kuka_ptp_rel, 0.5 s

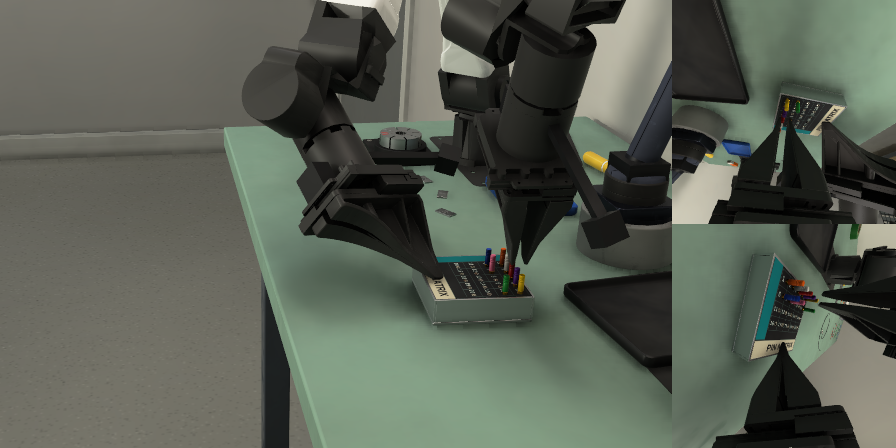R joints 46 25 114 9 41 26, 237 82 34, -29 78 -56, -42 42 80, 0. L joints 55 -21 135 48 76 -36, 169 115 61, -3 -38 -92, 100 -7 -1, 9. Camera 487 815 397, -20 -90 -39, -98 20 3

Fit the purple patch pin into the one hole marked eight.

L: PTP_REL {A1 -0.06, A2 -0.06, A3 0.95, A4 -0.87, A5 -0.06, A6 -0.14}
